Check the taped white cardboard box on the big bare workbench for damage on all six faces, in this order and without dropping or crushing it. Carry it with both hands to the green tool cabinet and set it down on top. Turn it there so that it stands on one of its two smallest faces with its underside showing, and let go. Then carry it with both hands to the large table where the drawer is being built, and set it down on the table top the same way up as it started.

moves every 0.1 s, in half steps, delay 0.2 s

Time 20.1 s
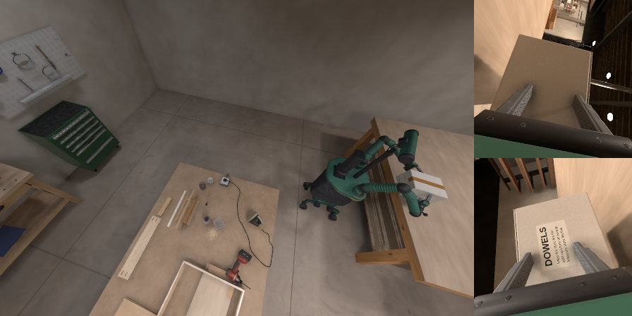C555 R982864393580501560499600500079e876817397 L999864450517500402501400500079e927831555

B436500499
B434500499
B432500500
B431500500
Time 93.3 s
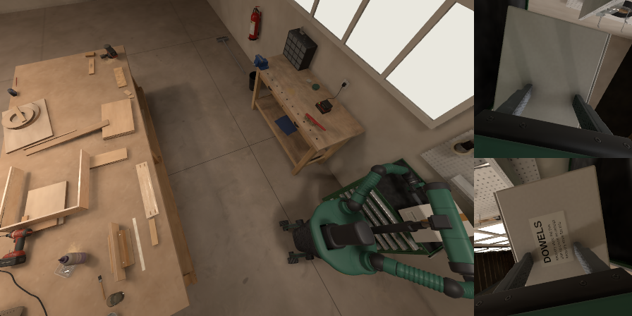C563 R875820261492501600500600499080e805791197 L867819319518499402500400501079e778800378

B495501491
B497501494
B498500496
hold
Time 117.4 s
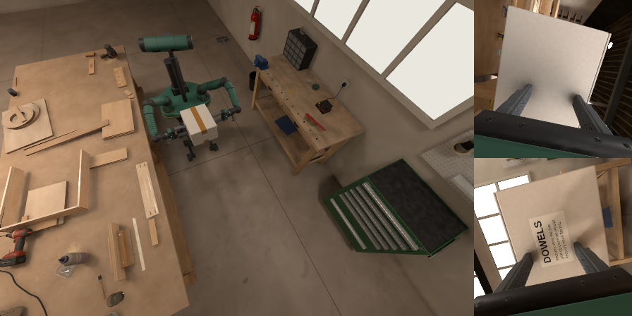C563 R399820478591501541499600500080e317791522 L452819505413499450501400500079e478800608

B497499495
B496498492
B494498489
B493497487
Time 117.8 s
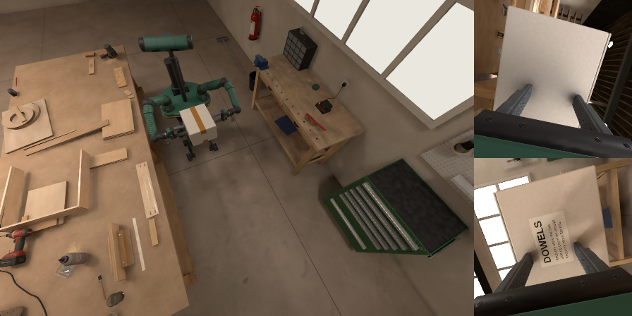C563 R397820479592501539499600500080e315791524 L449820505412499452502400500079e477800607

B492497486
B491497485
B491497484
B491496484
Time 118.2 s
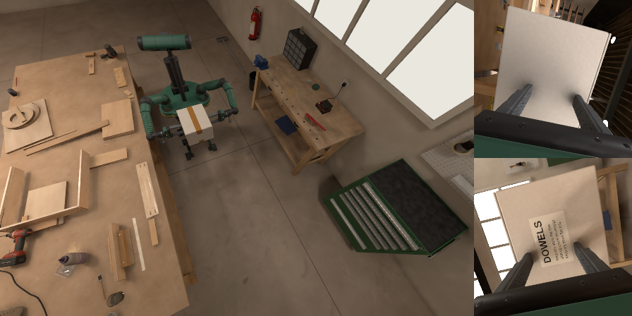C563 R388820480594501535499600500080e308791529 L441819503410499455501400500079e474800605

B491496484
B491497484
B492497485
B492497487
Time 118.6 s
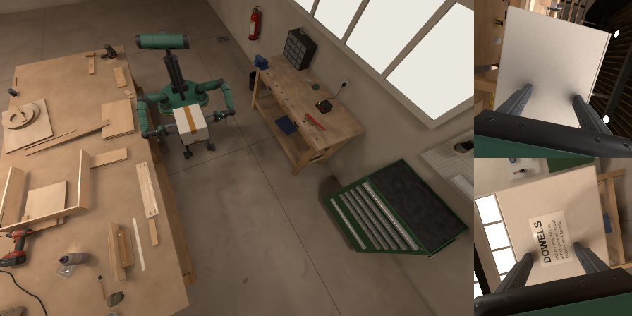C563 R377820482595501530499600500080e301791534 L432819503408499460501400500079e470800602

B493498489
B495499491
B497499493
B498499496
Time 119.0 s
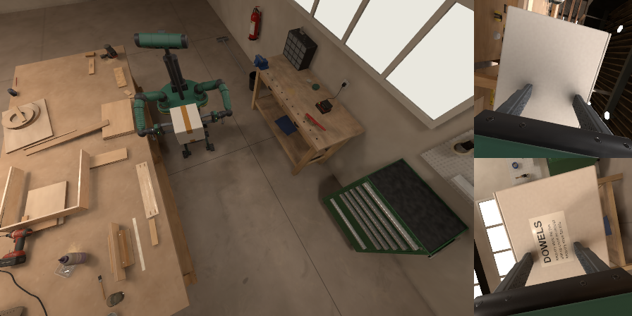C563 R370820484596501527499600500080e296791539 L426819503407499463501400500079e467800601

hold
B499499498
B498499496
B496499494
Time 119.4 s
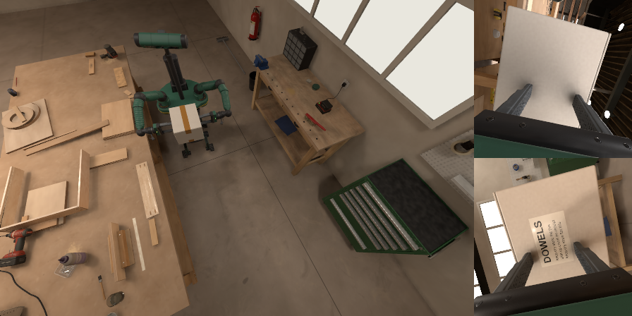C563 R369820484597501526499600500080e294791540 L425820502407499464502400500079e466800600

B495498491
B494497489
B493497488
B492497486
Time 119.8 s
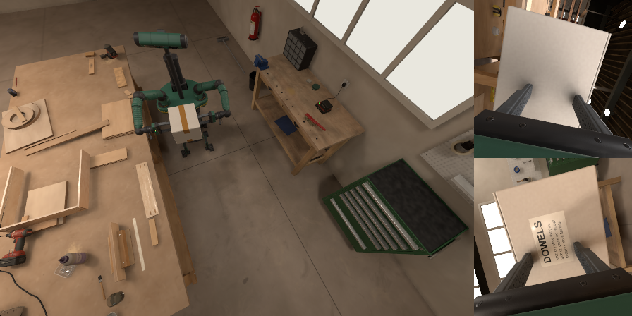C563 R364820485597501524499600500080e290791543 L420819502406499467502400500079e464800599

B491497484
B491497484
B491497484
B491497484
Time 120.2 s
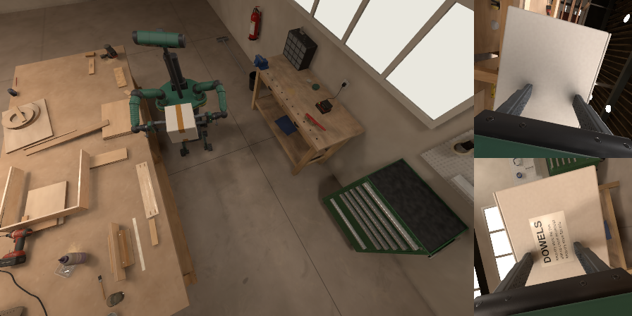C563 R354820488598501519499600500080e284791549 L411819503404499471501400500079e460800597

B491497484
B491497485
B492497487
B494498489
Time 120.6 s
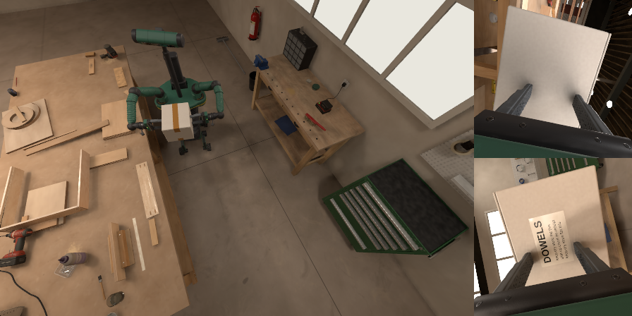C563 R345820492599501514499600500080e278791556 L403819503403499476501400500079e456800596

B495498491
B496498494
B498499496
hold
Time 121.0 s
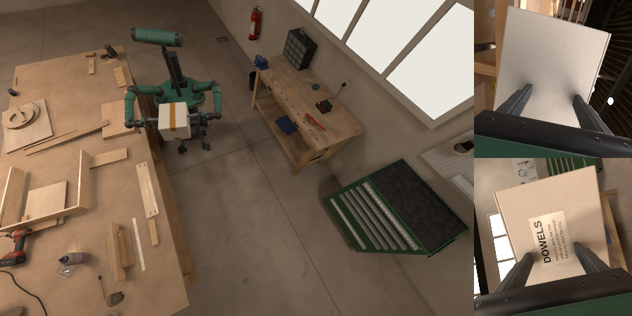C563 R340820494599501511499600500080e275791560 L398819504402499478501400499079e454800595

B499500498
B498499496
B497499494
B495498492
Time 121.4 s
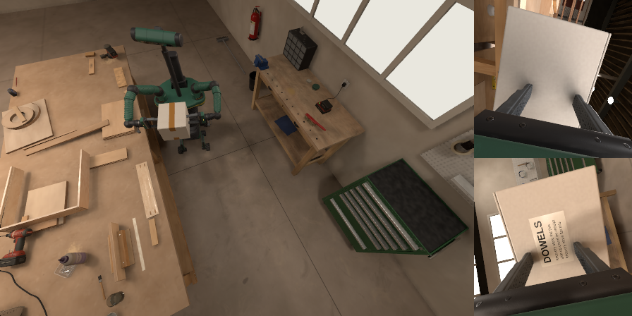C563 R339820494599501510499600500080e274791562 L397820504402499479502400499079e453800594

B493497489
B492497487
B492497486
B492497485
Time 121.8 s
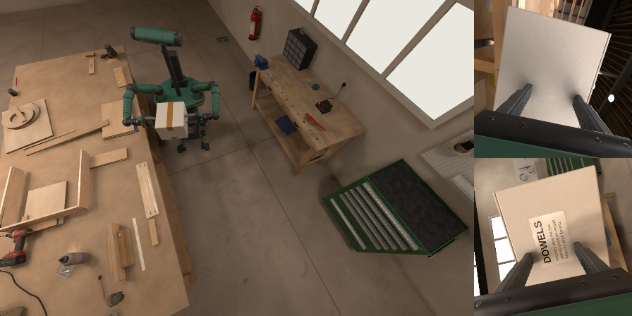C563 R332820498600501507499600500080e270791567 L391819505402499483501400499079e450800594

B491497484
B491497483
B491497484
B491497485
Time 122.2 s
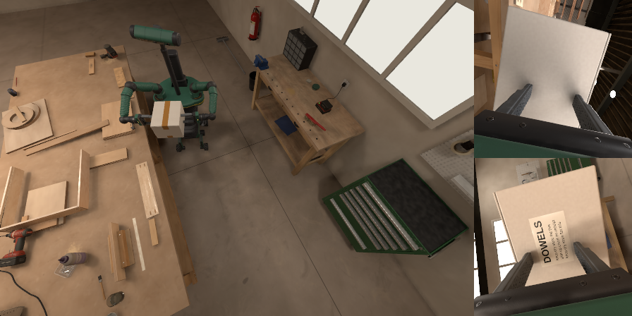C563 R323820502600501502499600500080e264791574 L382819507401499487501400499079e446800592

B492497486
B493497487
B494497489
B495498491
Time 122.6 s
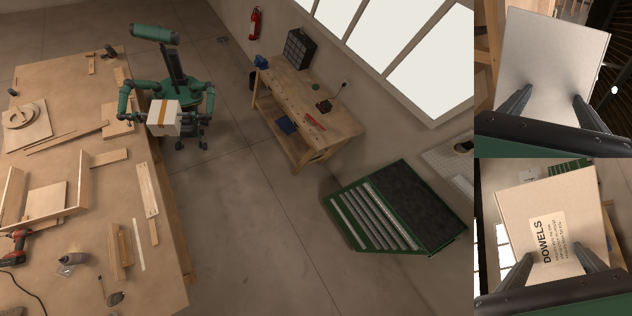C563 R316820507600501498499600500080e260791581 L374819509400499492501400499079e442800591

B496499494
B498500496
hold
B499499498
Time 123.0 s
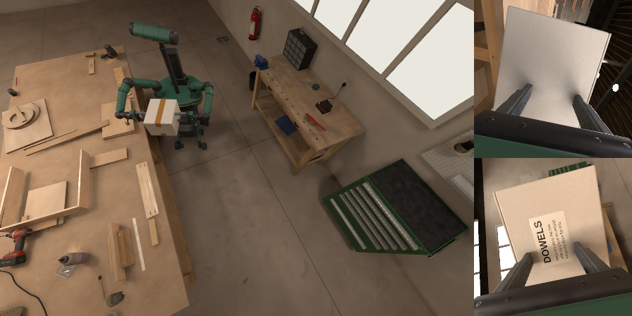C563 R312820509600501496499600500080e258791585 L371819510400499494501400499079e440800591

B497499496
B496498494
B495498491
B494498489
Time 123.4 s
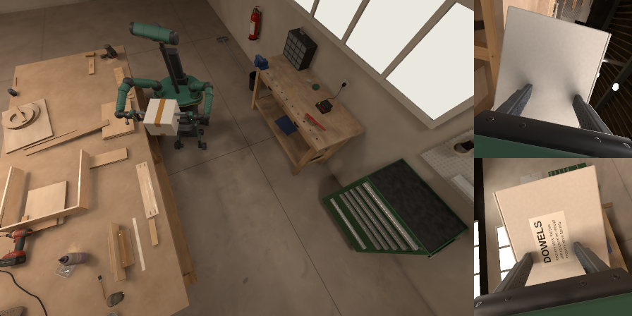C563 R310820510600501495499600500080e257791587 L369820510400499495501400499079e439800590

B493497487
B492497485
B491497484
B490497484
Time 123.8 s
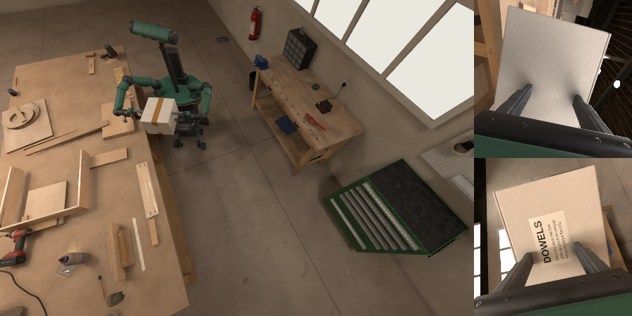C563 R303820515600501491499600500080e253791593 L362820512400499499501400499079e435800590

B490496484
B491497484
B492497485
B492497486
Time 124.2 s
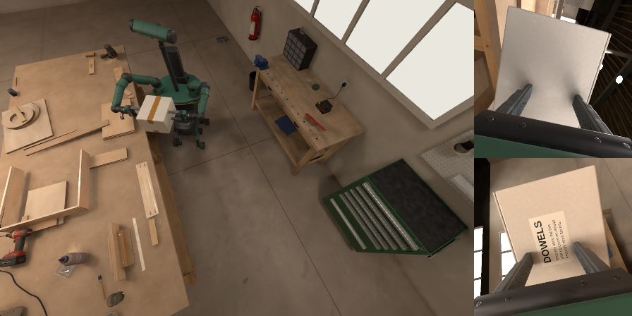C563 R295820521599501486499600500080e249791602 L354819516400499504501400499079e431800589

B493497488
B494498489
B495498491
B497499494
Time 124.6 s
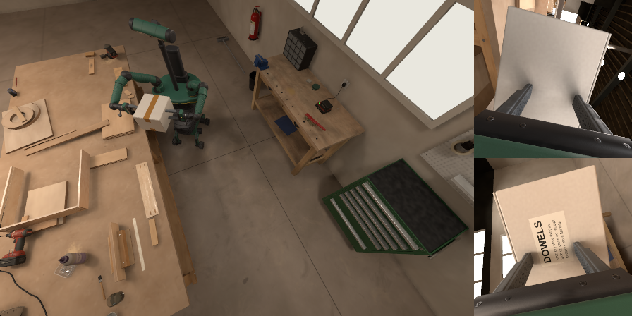C563 R289820526598501482499600500080e246791609 L347819519400499508501400499079e427800589

hold
B499500498
B497499495
B495498491
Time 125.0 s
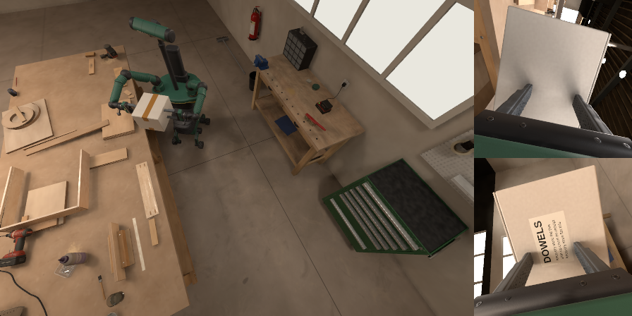C563 R287820528598501481499600500080e245791611 L345820519400499509501400499079e426800589

B494497489
B494497490
B496498493
hold
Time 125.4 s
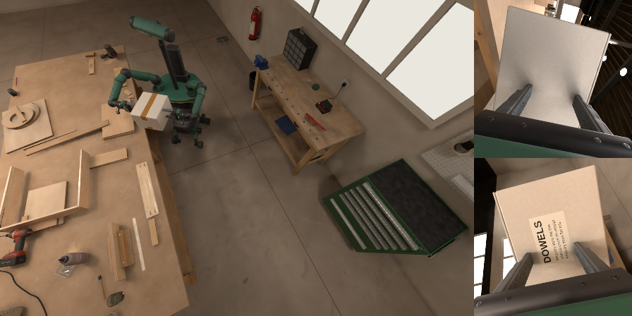C563 R282820532597501478499600500080e243791616 L340819522401499512501400499079e423800589

hold
hold
hold
hold
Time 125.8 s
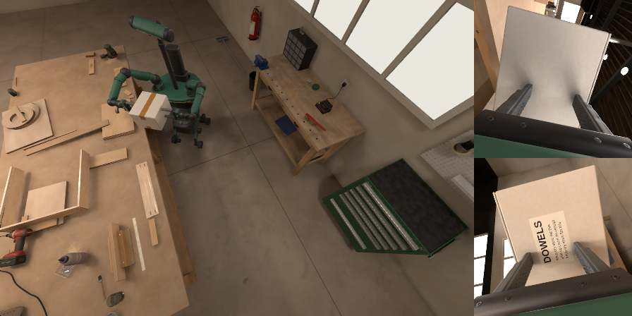C563 R282820532597501477499600500080e243791617 L340820522401499513501400499079e423800589

hold
hold
hold
hold
hold
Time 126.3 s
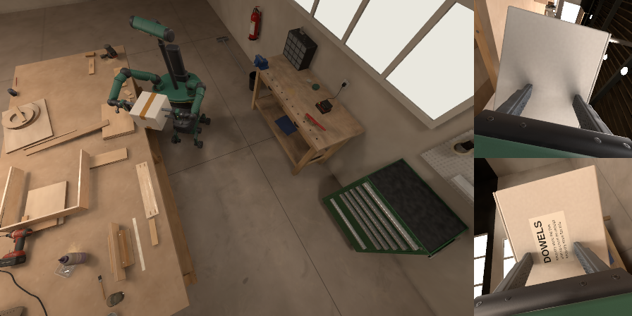C563 R282820532597501477499600500080e243791617 L340819522401499513501400499079e423800589

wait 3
B499499497
B499497495
B498495493
B497494490
B497493488
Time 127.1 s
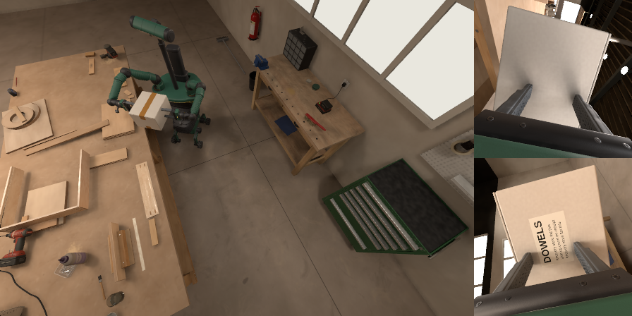C563 R280820533597501476499600500080e241791619 L338819523401499514501400499079e421800588

B497492486
B496492485
B496492485
B496491484
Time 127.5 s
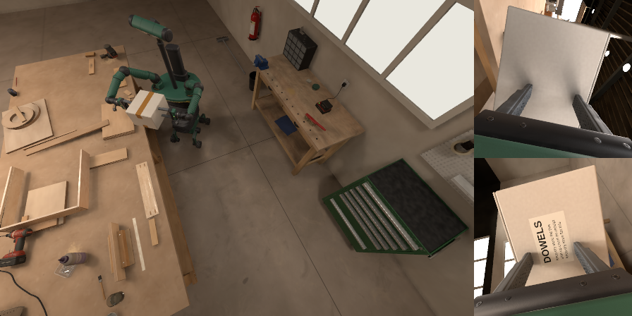C563 R272820538596501472499600500080e236791625 L329819525402499518501400499079e415800587

B496491484
B496491485
B497492486
B497493487
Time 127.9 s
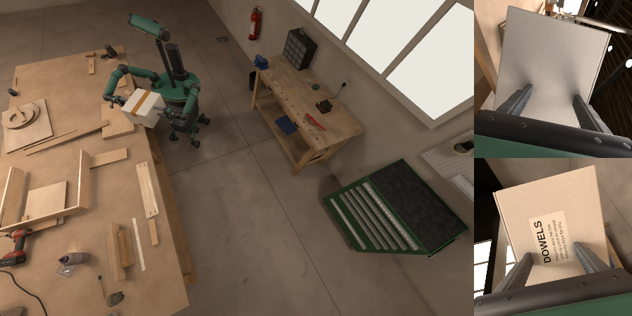C563 R262820544595501468499600500080e231791633 L319819528403499522501400499079e407800586

B497494489
B498495491
B499496493
B499498496
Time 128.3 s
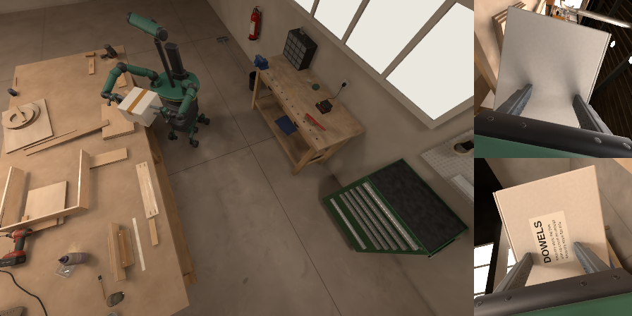C563 R255820548593501464499600500080e227791638 L311819531403499526501400499079e402800585

hold
B499499498
B499497496
B498496494
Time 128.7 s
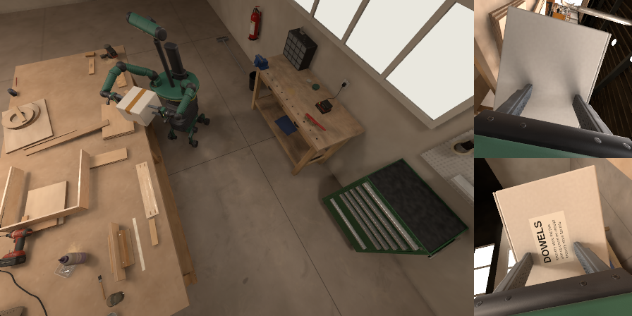C563 R252820550593501463499600501080e226791640 L308819531404499527501400499079e400800585

B498495491
B497493488
B497492487
B496492486
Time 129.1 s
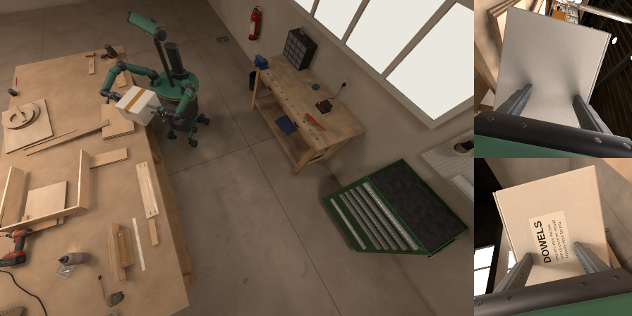C563 R249820553592501461499600501080e224791644 L304819533404499529501400499079e396800585

B496492485
B496491484
B496491484
B496491484
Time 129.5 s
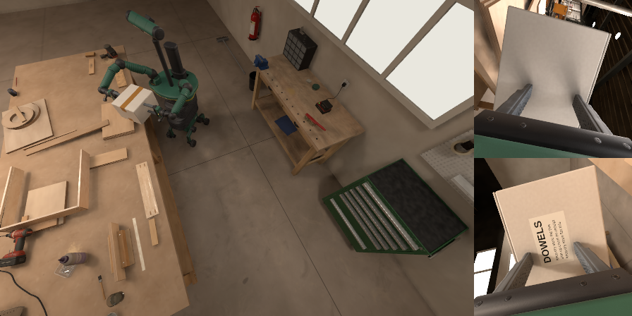C563 R240820560590501457499600501080e219791652 L295819537406499534501400499079e389800584

B497492485
B497493487
B497493489
B497494491
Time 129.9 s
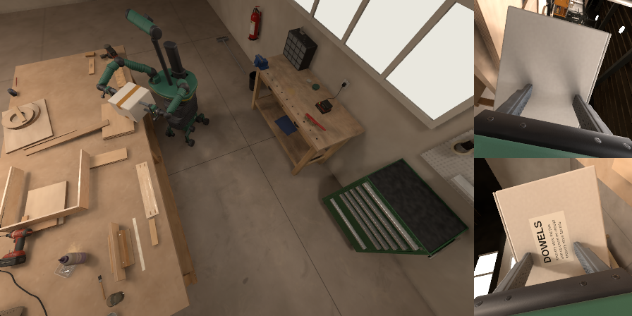C563 R231820567588501453499600501080e216791659 L285819542408499538501400499079e382800584

B498496493
B499498495
hold
B500499498
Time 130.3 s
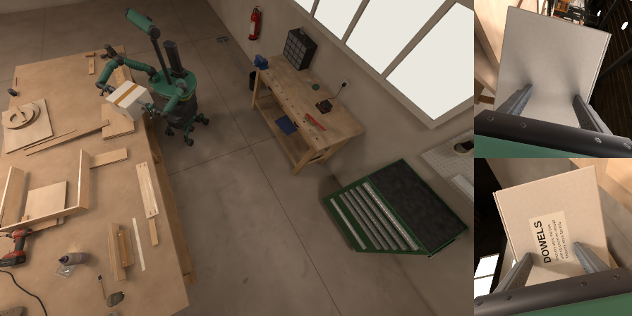C563 R227820571587501450499600501080e214791663 L280819545409499540501400499079e378800584

B499498496
B498496494
B498495492
B498494490
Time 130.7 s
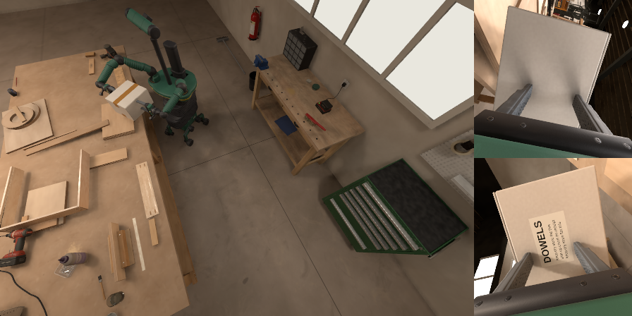C563 R226820572586501449499600501080e213791665 L278820545409499541501400499079e377800584

B497493488
B496492486
B496491485
B496491484
